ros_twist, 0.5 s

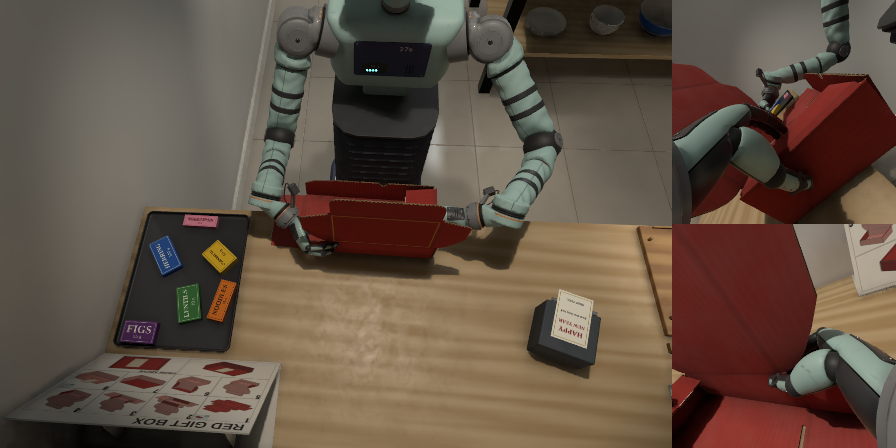R 553 -116 929, -6 94 -34, 99 1 -13, 0, tips 13 33 104, 19 42 105, 4 44 105. L 485 112 923, 0 -42 -91, 0 91 -42, 60, tips 12 -4 105, 18 -76 105, 3 -78 105. Base. Camera 980 -50 1924, -43 -6 -90, -8 100 -3

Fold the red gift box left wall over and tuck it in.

right_twist: {linear: {x: 0.000, y: -0.001, z: -0.003}, angular: {x: 0.00, y: 0.00, z: 0.00}}
right_gripper: {position: 0.000}
right_thumb: {thumb_x: 0.000, thumb_y: 0.004, thumb_z: -0.006}
right_index: {index_x: -0.001, index_y: -0.003, index_z: -0.002}
right_middle: {middle_x: 0.000, middle_y: -0.002, middle_z: -0.002}
left_twist: {linear: {x: -0.001, y: -0.011, z: -0.019}, angular: {x: 0.29, y: 0.00, z: 0.00}}
left_gripper: {position: 0.037}
left_thumb: {thumb_x: 0.000, thumb_y: -0.007, thumb_z: 0.000}
left_index: {index_x: 0.000, index_y: 0.009, index_z: 0.002}
left_middle: {middle_x: 0.000, middle_y: 0.007, middle_z: 0.000}
cmd_vel: {linear: {x: 0.000, y: 0.000}, angular: {z: 0.000}}
